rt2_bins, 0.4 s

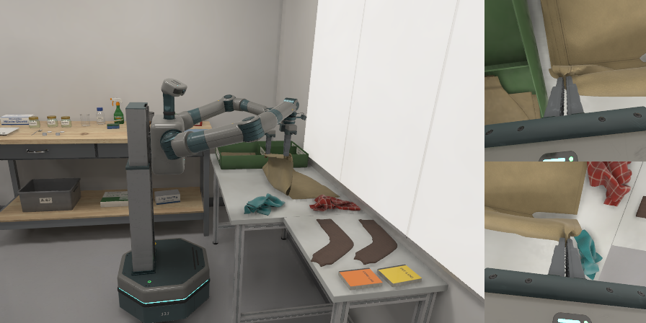R 662 -254 1033, -1 0 -100, 0 -100 0, 3. L 680 136 920, 0 -1 -100, 0 -100 1, 6. Base. Camera 63 -1868 1536, 21 93 -31, 98 -20 4

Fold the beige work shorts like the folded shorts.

0 128 128 128 128 128 128 255 128 128 128 128 128 128 241 190 128 128
